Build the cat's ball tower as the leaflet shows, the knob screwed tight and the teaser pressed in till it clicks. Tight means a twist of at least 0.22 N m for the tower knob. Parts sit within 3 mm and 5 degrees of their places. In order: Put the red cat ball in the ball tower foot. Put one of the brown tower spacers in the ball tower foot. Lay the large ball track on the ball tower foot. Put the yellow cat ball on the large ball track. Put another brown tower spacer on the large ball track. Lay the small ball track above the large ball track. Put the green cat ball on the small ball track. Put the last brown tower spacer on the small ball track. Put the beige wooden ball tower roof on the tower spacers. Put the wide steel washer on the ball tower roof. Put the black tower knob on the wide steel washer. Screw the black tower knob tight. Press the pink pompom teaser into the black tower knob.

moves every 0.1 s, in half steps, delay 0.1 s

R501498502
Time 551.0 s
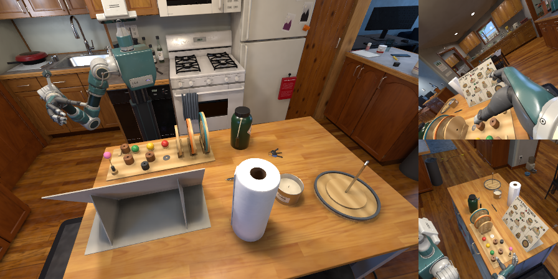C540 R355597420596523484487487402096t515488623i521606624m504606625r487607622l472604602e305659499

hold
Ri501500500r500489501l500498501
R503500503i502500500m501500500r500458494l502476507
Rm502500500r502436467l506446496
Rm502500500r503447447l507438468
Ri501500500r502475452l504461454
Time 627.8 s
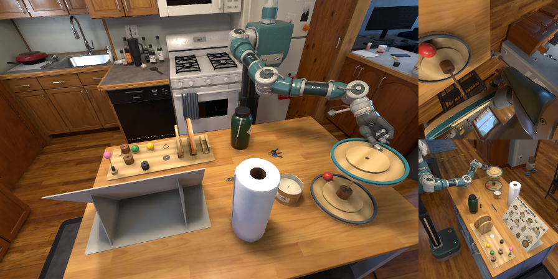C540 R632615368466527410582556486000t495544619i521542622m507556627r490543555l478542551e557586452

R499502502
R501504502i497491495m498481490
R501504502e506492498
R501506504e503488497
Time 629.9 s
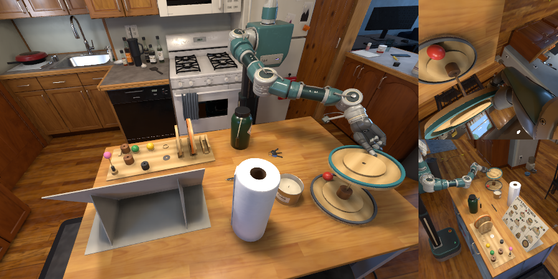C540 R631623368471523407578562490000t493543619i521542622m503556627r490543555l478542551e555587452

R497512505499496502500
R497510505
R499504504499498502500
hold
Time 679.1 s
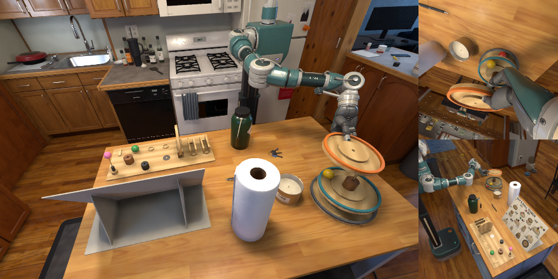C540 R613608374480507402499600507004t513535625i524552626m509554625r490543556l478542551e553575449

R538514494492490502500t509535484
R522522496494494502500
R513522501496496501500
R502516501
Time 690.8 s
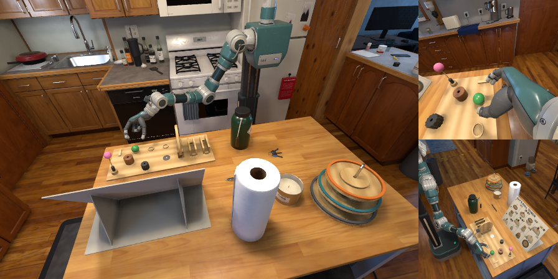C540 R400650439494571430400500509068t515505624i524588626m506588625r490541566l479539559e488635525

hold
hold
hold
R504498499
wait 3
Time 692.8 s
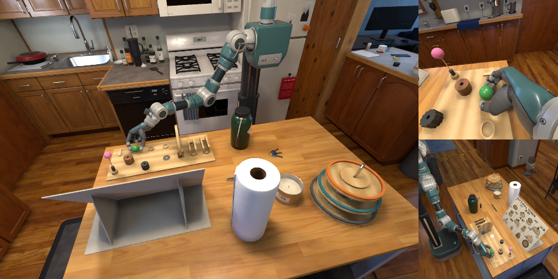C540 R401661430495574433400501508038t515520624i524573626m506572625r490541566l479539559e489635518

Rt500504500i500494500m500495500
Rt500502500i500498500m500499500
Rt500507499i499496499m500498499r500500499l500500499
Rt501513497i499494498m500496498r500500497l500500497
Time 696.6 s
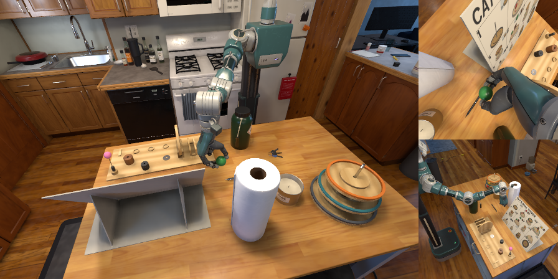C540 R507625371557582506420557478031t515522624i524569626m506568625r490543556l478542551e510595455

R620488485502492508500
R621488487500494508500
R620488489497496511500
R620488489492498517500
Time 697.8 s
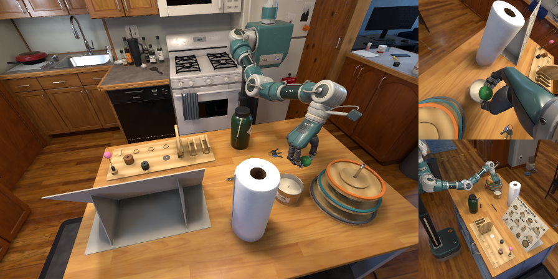C540 R578619365522597487409515462031t515522624i524569626m506568625r490543556l478542551e552592453

R588502517468488519500e519508509
R584502518466486518500e514506506
R578506518467486516500e512502505
R571508515468486513500e513498503
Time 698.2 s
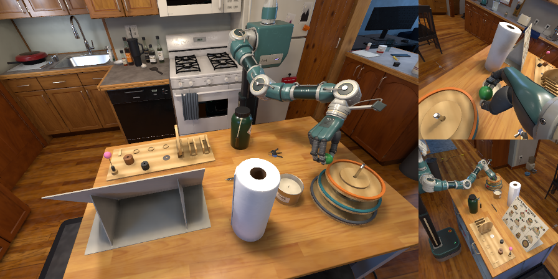C540 R595619367509594466411492454031t515522624i524569626m506568625r490543556l478542551e556595455

R556516513474488509500e511498501
R543524511481490507500e511500503
R525528508489494505500e509500504
R514526506492496502500e508502500
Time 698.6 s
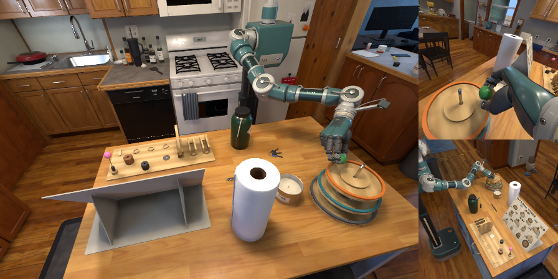C540 R607622368506586449417476450031t515522624i524569626m506568625r490543556l478542551e558595456

R505516505
hold
hold
hold
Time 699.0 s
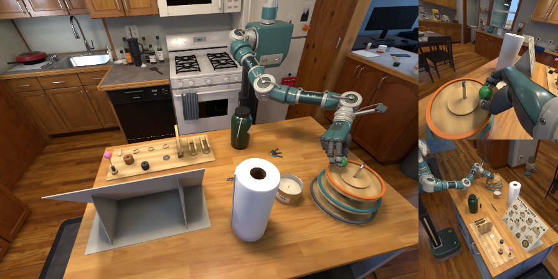C540 R609625368506584446418473449031t515522624i524569626m506568625r490543556l478542551e558596456

hold
hold
hold
R499500504
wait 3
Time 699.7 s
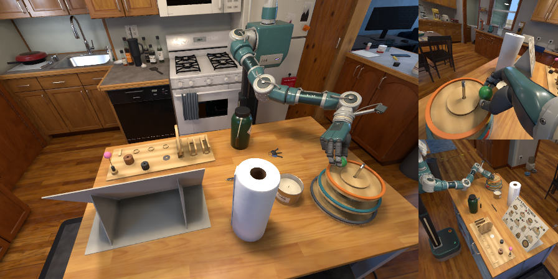C540 R609626369506584446418473449031t515522624i524569626m506568625r490543556l478542551e558596456

R499506504
R497514505e501498498
R498520507e499498498
R499518504e501494498
R502516506e504496499
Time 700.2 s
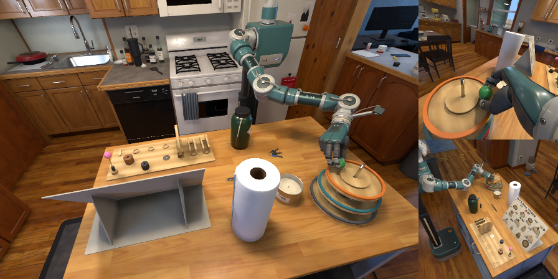C540 R608628369506584446418473449031t515522624i524569626m506568625r490543556l478542551e557596456

R501510504e506496498
Re506496498
hold
hold
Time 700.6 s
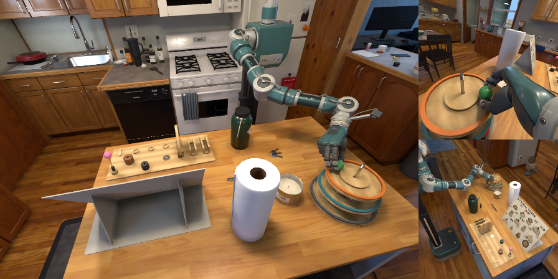C540 R608631369506584446418473449031t515522624i524569626m506568625r490543556l478542551e557595455

R499500504
hold
hold
Rt501511498i499493499m500495499
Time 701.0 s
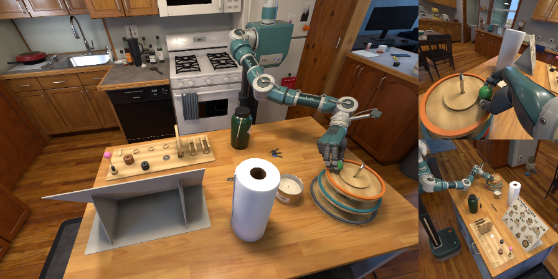C540 R608631369506584446418473449031t515522624i524569626m506568625r490543556l478542551e556595455

R501498504500502500500t500504500i500498500m500498500e508490498
Rt500499500i500501500m500501500e507488496
R503496503501500502500t500499500i500501500
R501494502t500499500i500502500m500502500
R501490504t500498500i500502500m500503500
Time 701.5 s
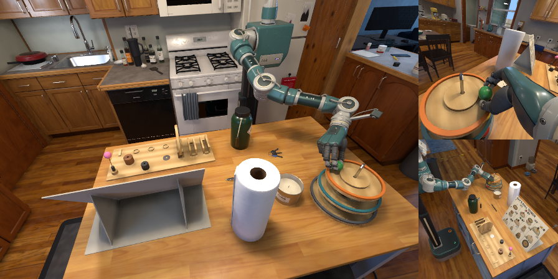C540 R608631369505584446418473450034t515521625i524570626m506569626r490543556l478542551e557594455

R499480504502500499500t500495500i500507500m500507500r500499502l500499501
R495468504504498499500t500490500i500511500m500512500r500497503l500500503e491482490
R483454499508496500500t500486500i500515500m500515500r500498506l500499504e477474484
R467448495515496500500t500487500i499514500m500514500r500499504l501498506e467468480
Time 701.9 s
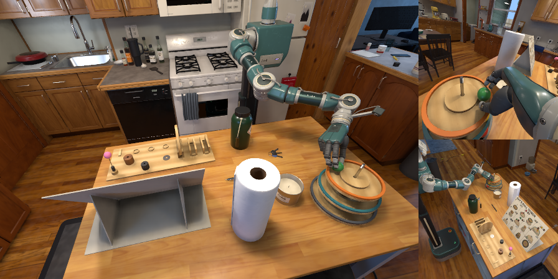C540 R608627369506585448418474449046t515516625i524577626m506576626r490541557l478542552e555592454

R447442488523494500500i499509499r500500503
R427444485529494500500r500500502l500499502
R408448482533494499500r500500502l500500502
R398456485533496499500r500500502
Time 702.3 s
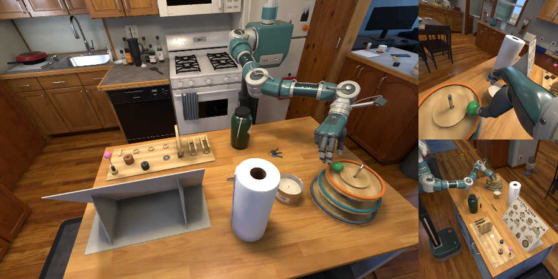C540 R598617367507592461420482443072t515503625i523590625m506590626r490540562l478540557e546586449

R389466488529498498500r500500502
R386476495527500499500r500500502
R384484499523502500500r500500502e429484499
R385492503518502499500l501499501e428488502
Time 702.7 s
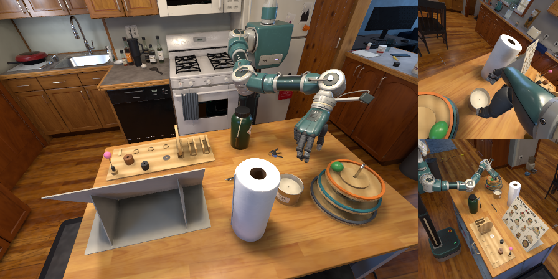C540 R575610365509598482421496439073t515503625i523591625m506590626r490540564l478540559e532581447

R382498510516504498500e420496510
R384504516514506498500e425502513
R384508522512508499500e422506520
R387510526510510497500
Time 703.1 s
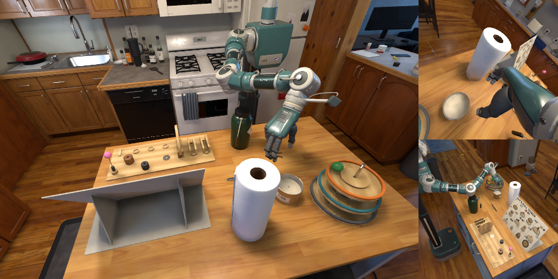C540 R551610367510599494419505442073t515503625i523591625m506590626r490540566l479539560e515580449

R385512528505512496500
R385512528499512498500
R385512528496514499500
R388510529491516498500e419506546
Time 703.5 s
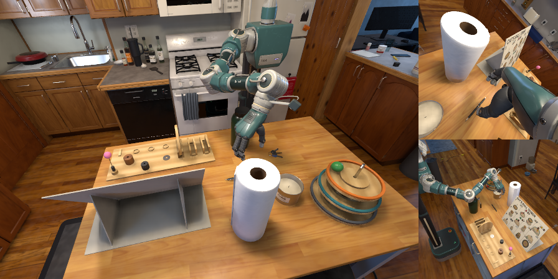C540 R527613372512599497415509448073t515503625i523591625m506590626r490540566l479539560e498583456

R388510531487518499500
R388510538485520500500
R389512542485520498500
R393514547486520496500
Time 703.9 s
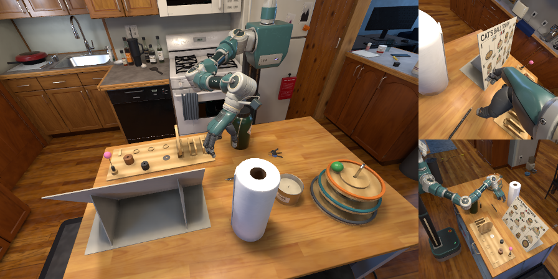C540 R504616377512599488409506459073t515503625i523591625m506590626r490540566l479539560e481585467

R394518553486522496500
R397518556484524496500e429478580
R400518557482522497500
R400518557482520497500
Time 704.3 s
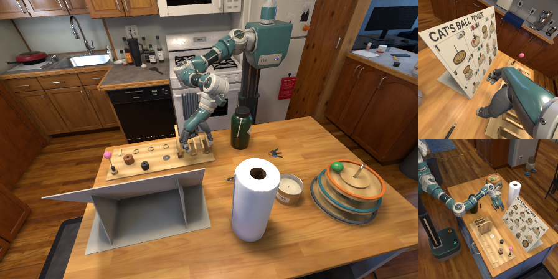C540 R479620388512596473403505475073t515503625i523591625m506590626r490540566l479539560e462581487

R399518555481518499500
R396518552477518500500
R398518550476518503500
R398520550478516504500
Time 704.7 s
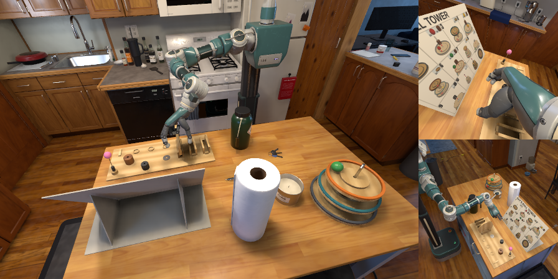C540 R460624397509591460401504485073t515503625i523591625m506590626r490540566l479539560e454574500

R398524550480516503500
R398528550482518503500
R398532550484518502500
R400534549484518502500
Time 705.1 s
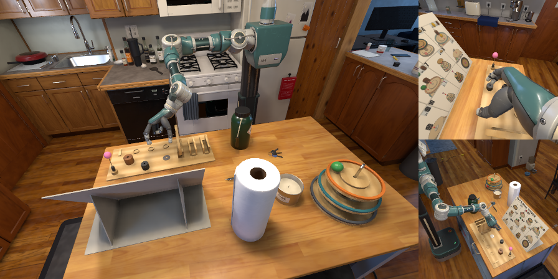C540 R438629406502585447400500497073t515503625i523591625m506590626r490540566l479539560e450561511

R401536548486520502500
R405538547490520501500
R411540544492518500500
R420540539494516500500
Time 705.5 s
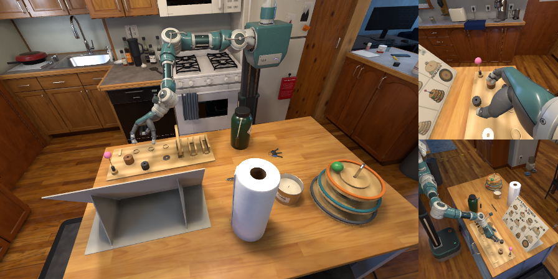C540 R414637416492579439401500512073t515503625i523591625m506590626r490540566l479539560e450556513

R435540527494512502500
R450538514496510501500
R467536501498508501500
R481530493
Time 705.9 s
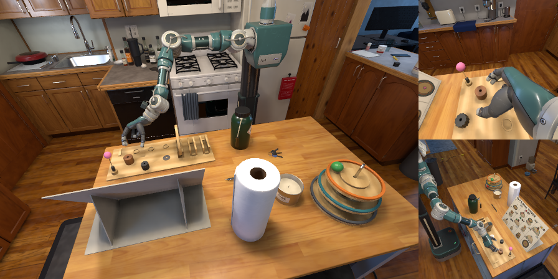C540 R402645421488576437402500519073t515503625i523591625m506590626r490540566l479539560e450560512

R492518494
hold
hold
hold
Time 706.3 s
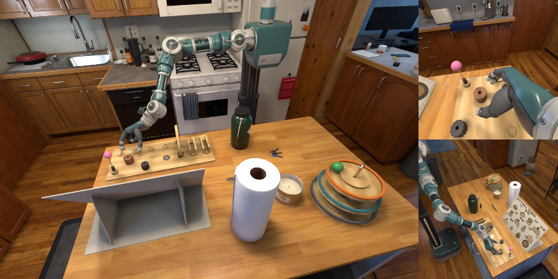C540 R399649419487576437402500521073t515503625i523591625m506590626r490540566l479539560e451565510

hold
hold
R502498501
R504496501
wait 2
R501498504
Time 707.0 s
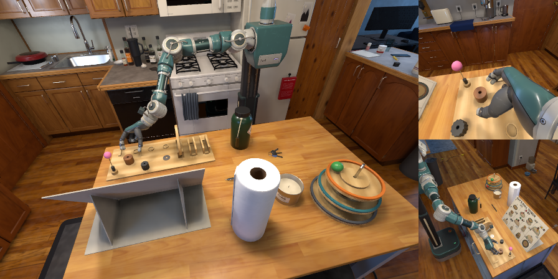C540 R399649419487576437402500521073t515503625i523591625m506590626r490540566l479539560e451565510

R501500502t500501499i500496500m500497499
R495512497t500503499i500494500m500495499
R493526490501502502500t500504500m500495500
R489536482t500506500i500494500m500495500
R490538480502502501500t500506500i500495500m500495500
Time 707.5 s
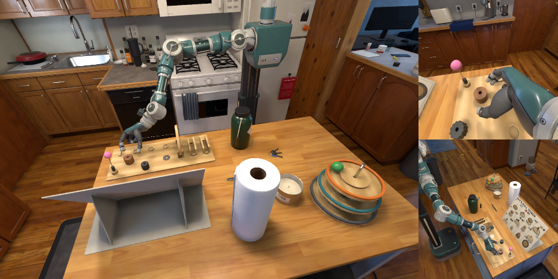C540 R398652418486576437402499521066t515505624i523586625m506586625r490540566l479539560e451568508

R493530481t500505500i500495500m500495500
R498520486t500505500i500495500m500495500
R498508494t500505500i500495500m500495500
R501502502t500505500i500495500m500495500
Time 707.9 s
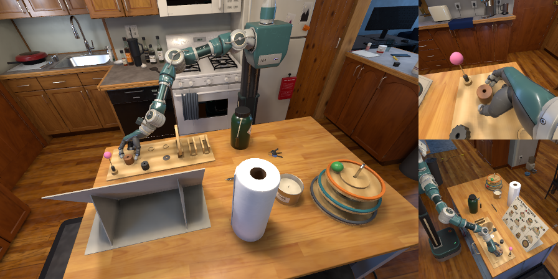C540 R396658413485577438402499522053t515511624i523580625m506580625r490540566l479539560e454577504

Rt500504500i500495500m500495500
Rt500504500i500496500m500495500
Rt500504500i500496500m500496500
Rt500504500i500496500m500496500
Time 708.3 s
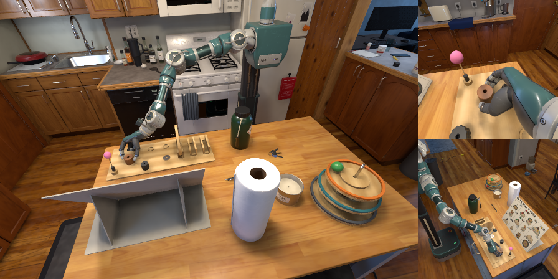C540 R396659413485577438402499522042t515517624i523574625m506574625r490540566l479539560e454578504

Rt500504500i500496500m500496500
Rt500501500i501500500m500500501
Rt500509499i500497499m500497499r500500499l500500499
Rt501517497i499493499m500494498r500500497l500500497
Rt501522495i499490498m500490496l501500497
